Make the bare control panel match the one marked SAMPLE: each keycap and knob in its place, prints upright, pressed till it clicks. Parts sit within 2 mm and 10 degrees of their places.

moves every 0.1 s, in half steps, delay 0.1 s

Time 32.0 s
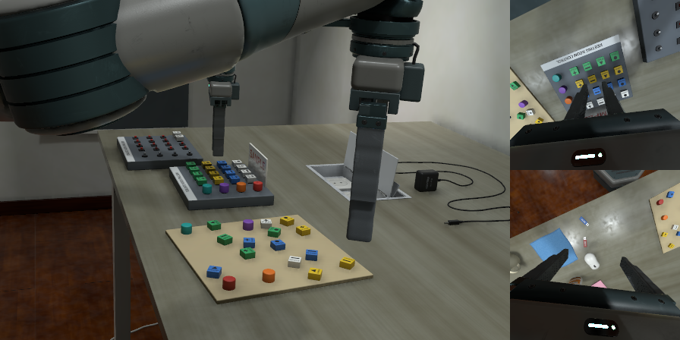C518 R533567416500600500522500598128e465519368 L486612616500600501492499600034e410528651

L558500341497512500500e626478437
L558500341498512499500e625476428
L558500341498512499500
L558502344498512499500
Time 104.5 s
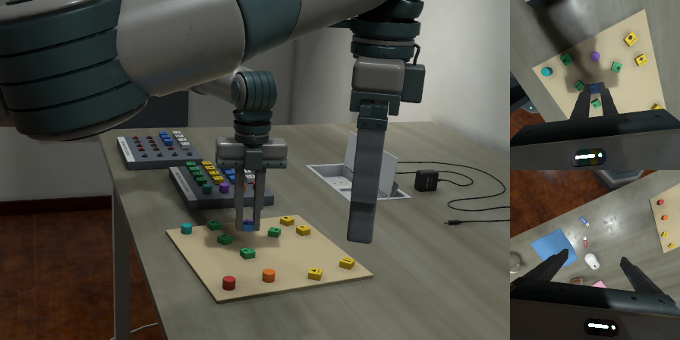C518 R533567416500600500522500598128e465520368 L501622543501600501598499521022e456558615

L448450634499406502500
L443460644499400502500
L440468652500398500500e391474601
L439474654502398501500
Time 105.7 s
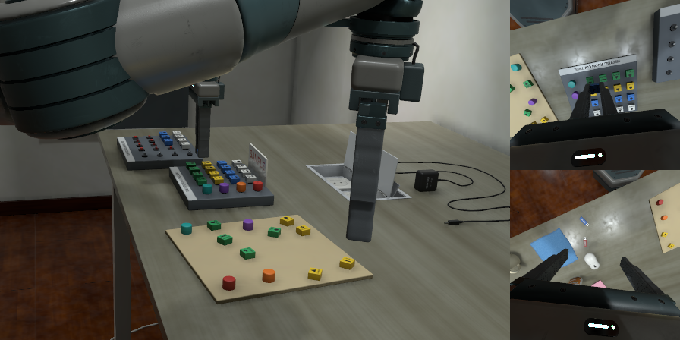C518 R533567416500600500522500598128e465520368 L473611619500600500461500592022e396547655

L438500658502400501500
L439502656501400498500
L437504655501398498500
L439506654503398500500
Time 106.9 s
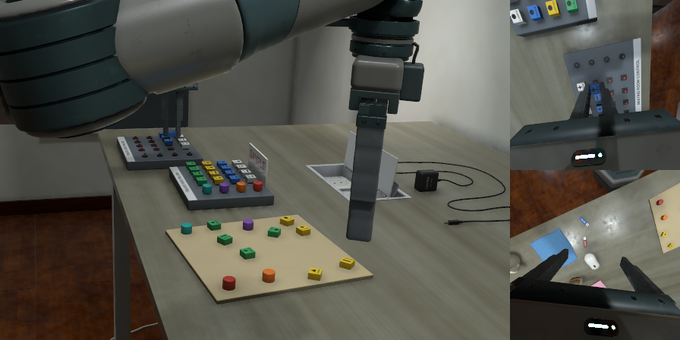C518 R533567416500600500522500598128e465520368 L450620679500600500404500471022e368540658

hold
hold
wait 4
L498496496
L499496494
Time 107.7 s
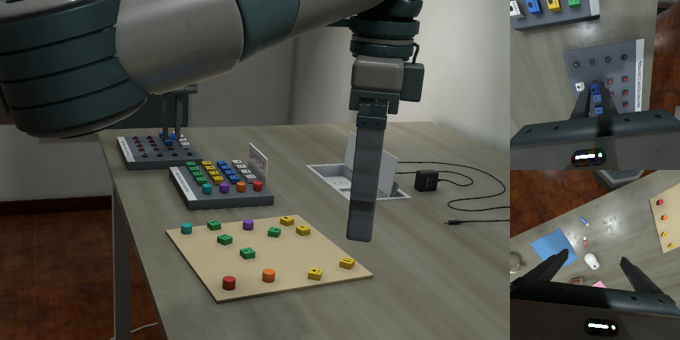C518 R533567416500600500522500598128e465520368 L450621679500600500405500470022e368540658

hold
hold
hold
L498510496
L498522496
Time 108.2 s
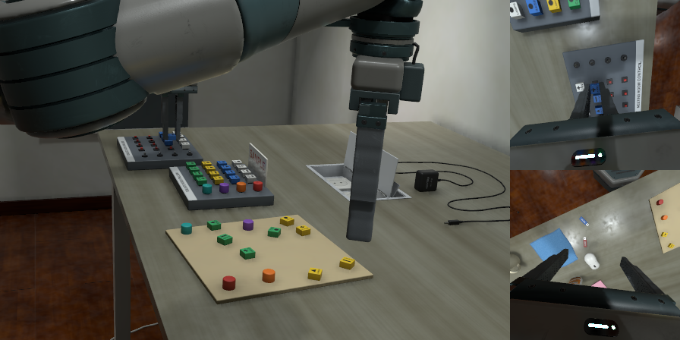C518 R533567416500600500522500598128e465520368 L450621679500600500405500470022e368540658

L498528496
L497524498
L497514498
L497506498
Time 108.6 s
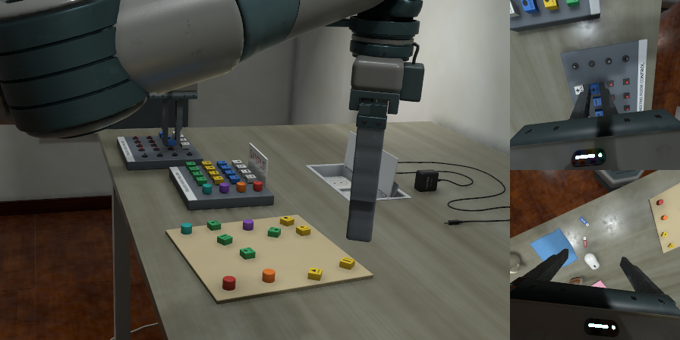C518 R533567416500600500522500598128e465520368 L450625678500600500405500470022e369540658

hold
L498500499501500498510
L498498499501500498507
hold
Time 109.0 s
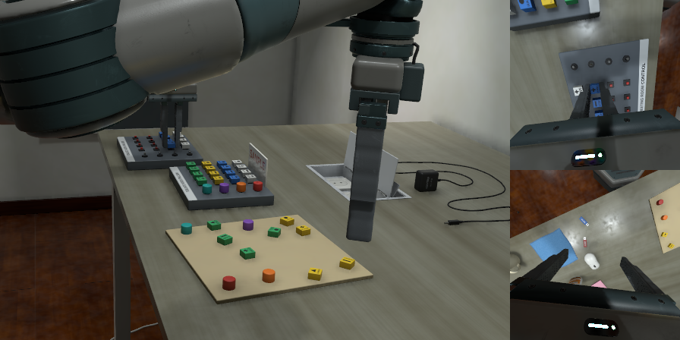C518 R533567416500600500522500598128e465520368 L450626678500600500405500470029e368540658

L498496499500500500500
L498494499
L500482497
L500470497
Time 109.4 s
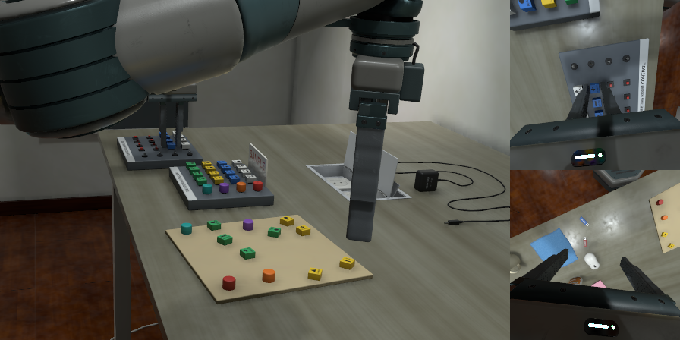C518 R533567416500600500522500598128e465520368 L450626678500600500405500470029e368540658

L498472499
L497480500
hold
hold
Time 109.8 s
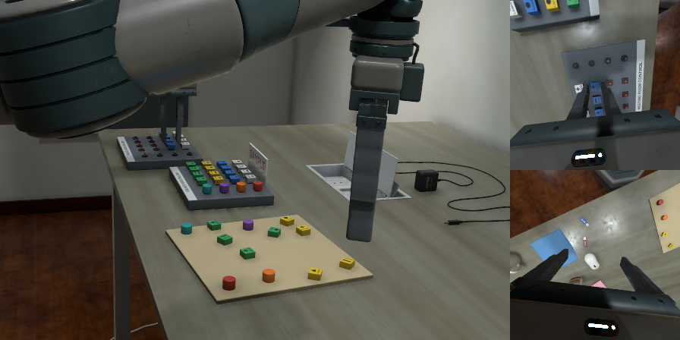C518 R533567416500600500522500598128e465520368 L450622679500600500405500470029e368540658

hold
L498498499500500500481
hold
hold
hold
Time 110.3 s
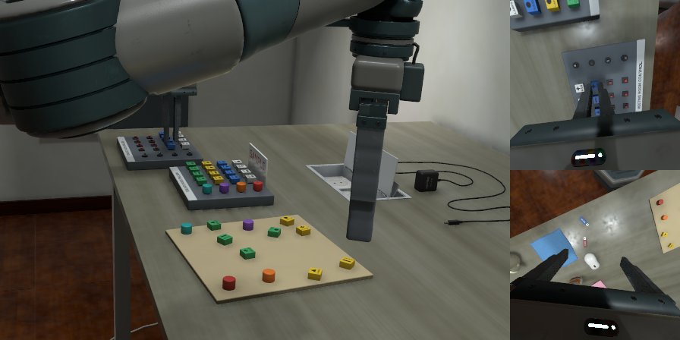C518 R533567416500600500522500598128e465520368 L450622679500600500405500470009e368540658

hold
L498504499
L498510499
L498516499
L498516499
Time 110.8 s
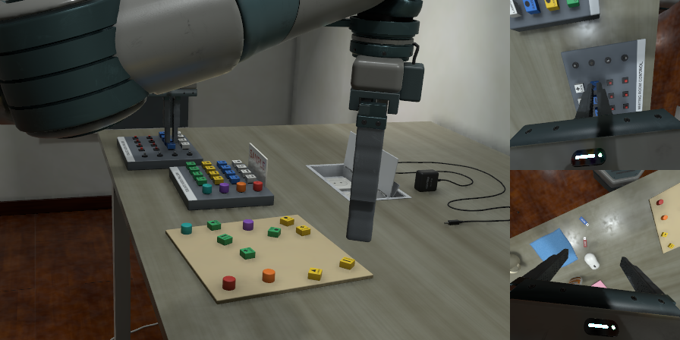C518 R533567416500600500522500598128e465520368 L450624679500600500405500470009e368540658

L498516499
L498520499
hold
L500520497
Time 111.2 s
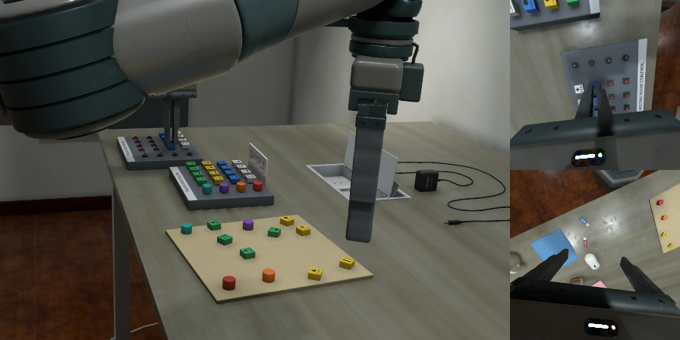C518 R533567416500600500522500598128e465520369 L450624679501600500405501470009e369540658

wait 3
L498500496
L502482491500502500500
L517468467500508500500
L536454442500514500525
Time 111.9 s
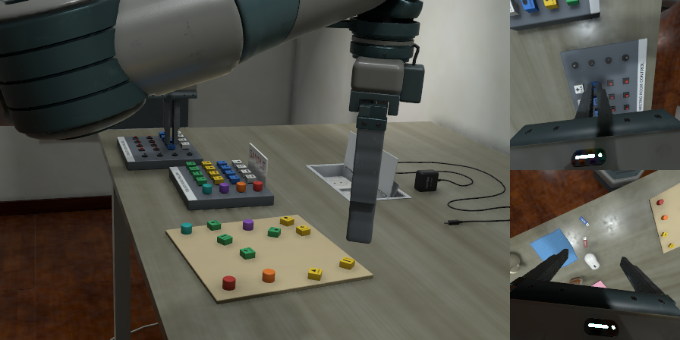C518 R533567417500600500522500598128e465520369 L450624678500600500404500471009e369540658

L555454412500522500500
L569464390500528500500
L579474377500534500500e573522499
L582480372500536500500e585522496
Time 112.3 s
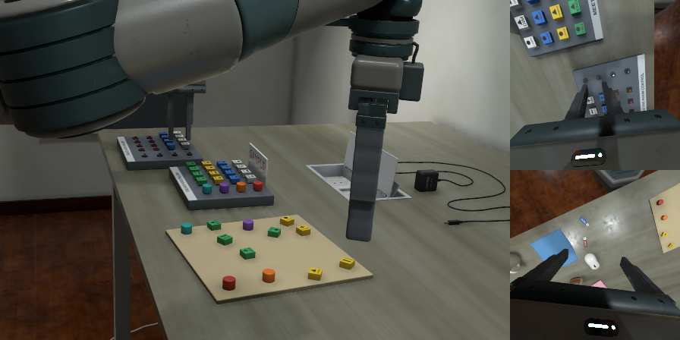C518 R533567416500600500522500598128e465520368 L459617664500600500401500483034e376543658

L582484369500536500500e593520492
L583486367500534500500e602522486
L583488367500536500500e609520481
L584492366500536500500e613524474
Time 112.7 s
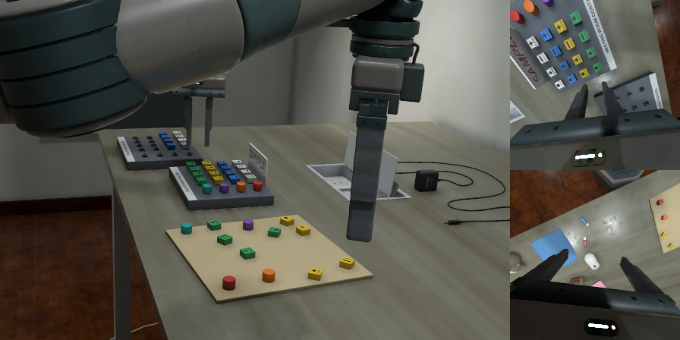C518 R533567416500600500522500598128e465520368 L474615642500600501400500504034e392546656

L584494366498536499500e622524466
L584498366498534499500e625524458
L585498369500534500500
L583500367500536500500
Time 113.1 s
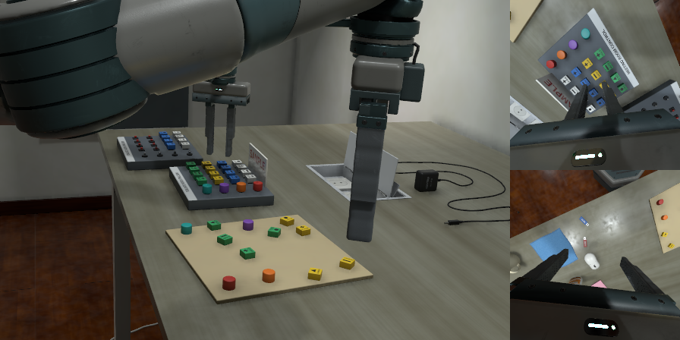C518 R533567416500600500522500598128e465520368 L488614620500600500403500524034e412550650

L583502367500536500500
L584504366498536499500
L583508367498536499500
L583510367498536499500e615510416
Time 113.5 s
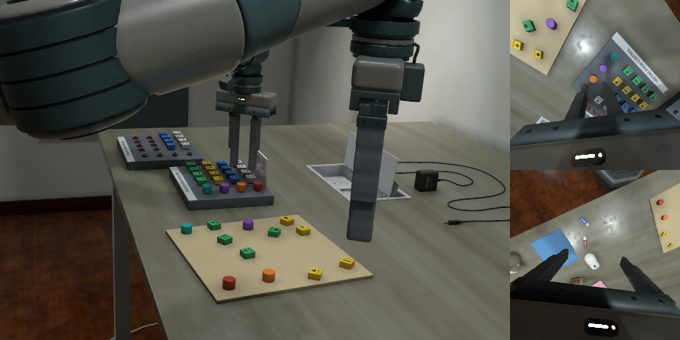C518 R533567416500600500522500598128e465520368 L503615598500600500410500544034e432553639

L582514369500536500500
L580518375501534498500
L570526388501532498500
L559532407500528497500
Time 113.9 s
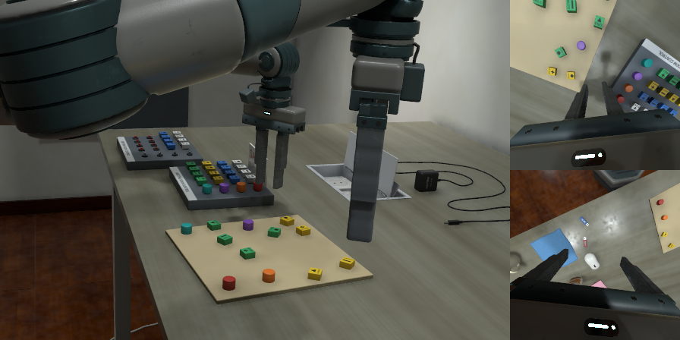C518 R533567416500600500522500598128e465520368 L517618576499600500421499562034e450555624

L538536439500520497500
L519536467500514497500
L507528488
L500518497
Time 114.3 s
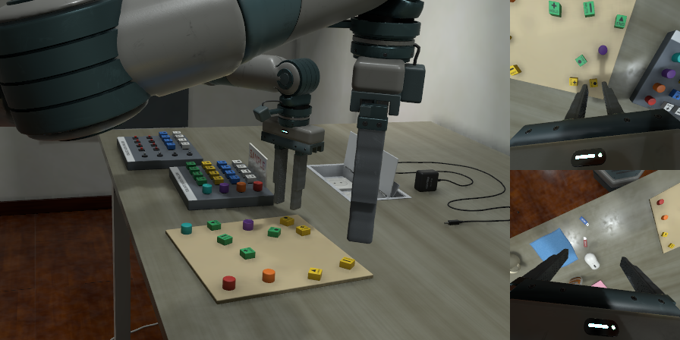C518 R533567416500600500522500598128e465520368 L524624566500600501429499570034e455558617

hold
hold
hold
hold
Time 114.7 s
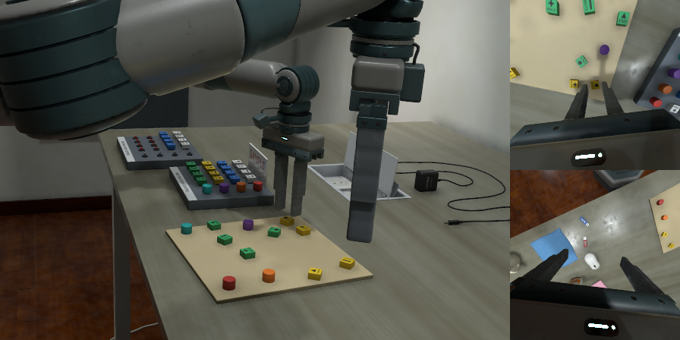C518 R533567416500600500522500598128e465520368 L524626566500600501430500571034e455559617

hold
L499498502
L498500503
hold
hold
L499498502
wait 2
L500510500500502500500
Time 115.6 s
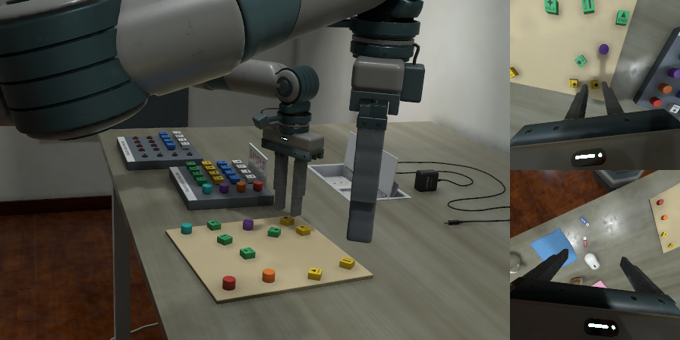C518 R533567416500600500522500598128e465520368 L524626567500600500429500571034e455559617

L500522500
L500530500
L497530500500502500500
L497522500
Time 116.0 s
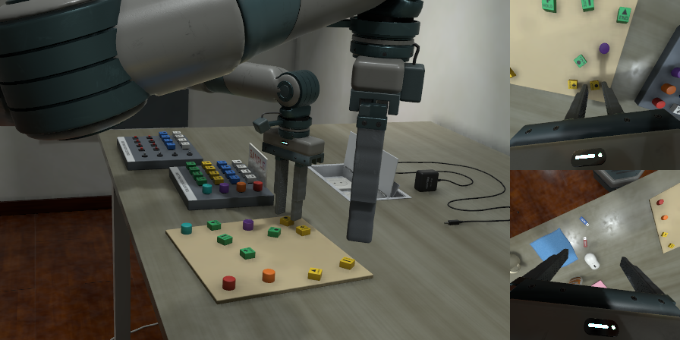C518 R533567416500600500522500598128e465520368 L524630567500600500430500572034e455561616

L497512500
hold
L498500499500500500466
hold
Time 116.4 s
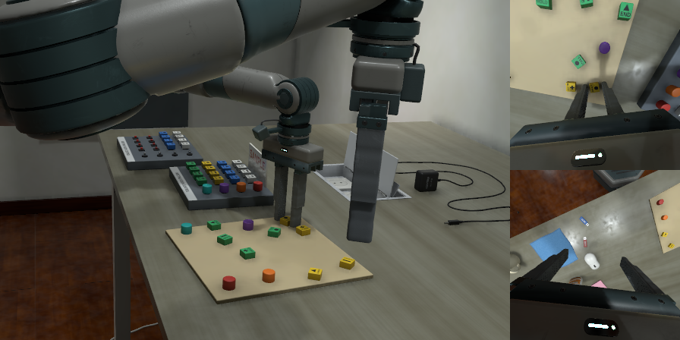C518 R533567416500600500522500598128e465520368 L524632567500600500431500572032e455562616

hold
hold
L497496500
L497482500
L496466505500502500500
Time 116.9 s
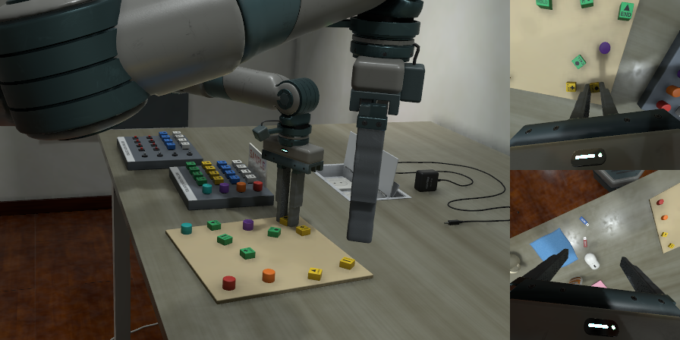C518 R533567416500600500522500598128e465520368 L524632566500600501431500572021e455562616

L486446519500510500500
L472434541500520500500e477460538
L449434572500534500500
L433438597499546502500
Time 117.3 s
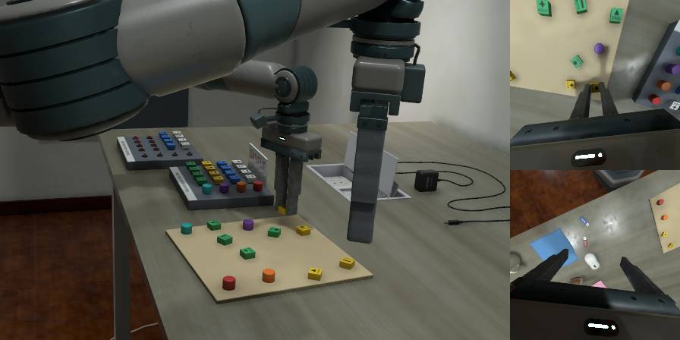C518 R533567416500600500522500598128e465520368 L521623570500600501436500577022e451556622

L418450618499552502500
L412458629499554502500
L407466635499556502500
L406472637502556501500
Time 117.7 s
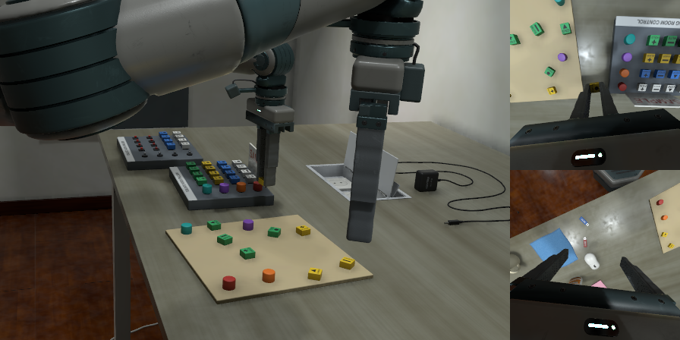C518 R533567416500600500522500598128e465520368 L508615590501600500461500592022e434552638

L405478639502556501500
L406480637502554501500e381476564
L405484639502554501500e376474557
L405486639502556501500e377472548
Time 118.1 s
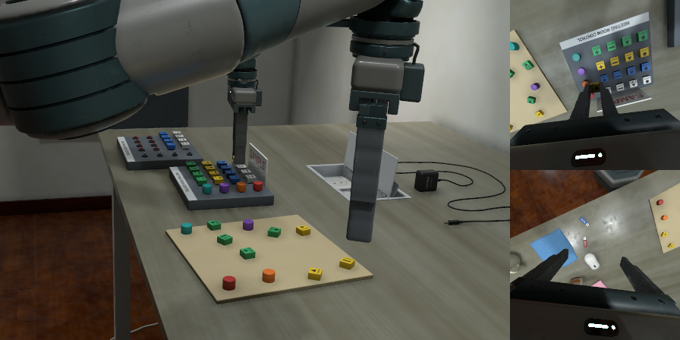C518 R533567416500600500522500598128e465520368 L493612613500600500493500600022e412548650

L403490637502556501500
L403492637499556502500
L405494639500556500500
L405494639502556501500
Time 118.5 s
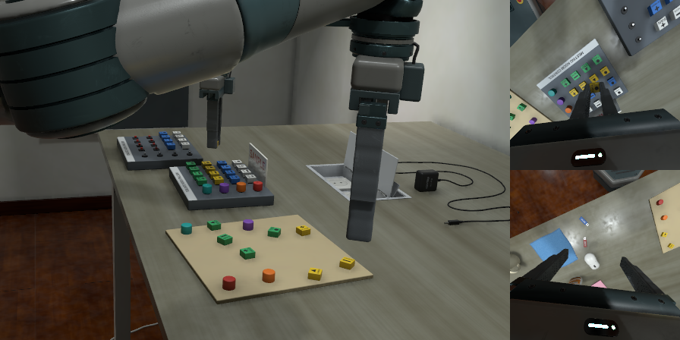C518 R533567416500600500522500598128e465520368 L477611637500600500525500597022e391544656

L403496637502556501500
L403498637502556501500
L405500639503556500500
L405502639501556498500
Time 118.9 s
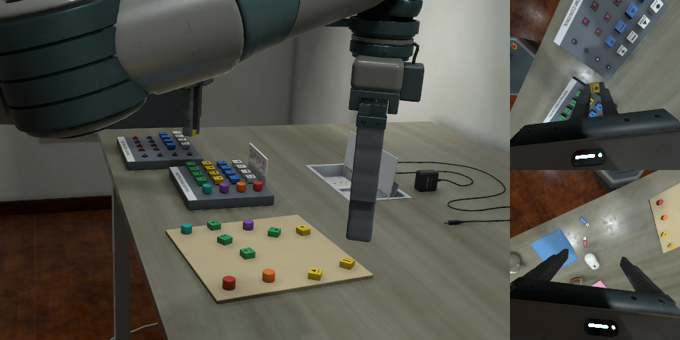C518 R533567416500600500522500598128e465520368 L461610660500600499555501584022e374541658

L405506639503556500500
L406508637503556500500
L407512633503556500500
L413514625503556500500
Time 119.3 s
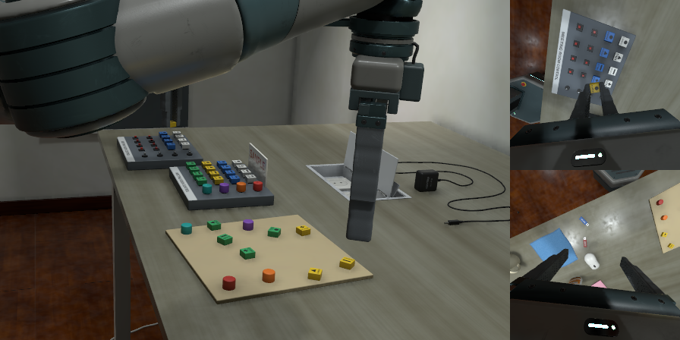C518 R533567416500600500522500598128e465520368 L446612684500600500579500562022e364538658

L421520611502550501500
L434526593502544501500
L456530562503534500500
L475532534503524500500
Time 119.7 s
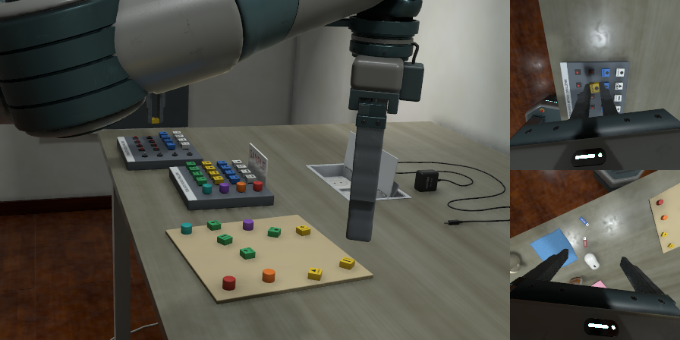C518 R533567416500600500522500598128e465520368 L433616702500600499593501537022e361538658

L489524512
L496516502
hold
hold
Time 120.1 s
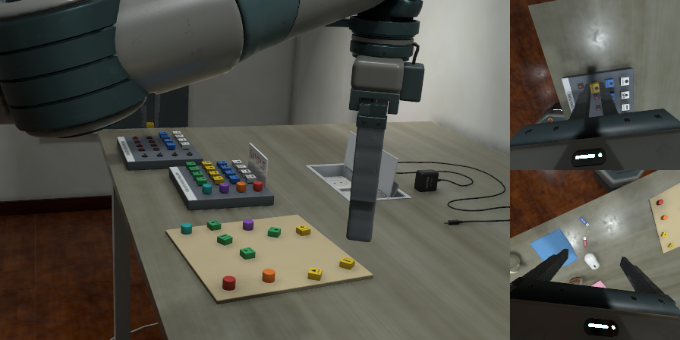C518 R533567416500600500522500598128e465520368 L431620705500600500595500530022e362538658

hold
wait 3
L499496494
hold
hold
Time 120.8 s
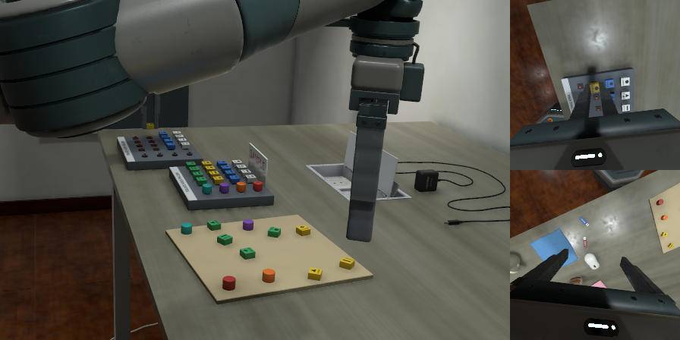C518 R533567416500600500522500598128e465520368 L431621705500600500595500530022e362538658

hold
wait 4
L498510496
L496524495
L496528495
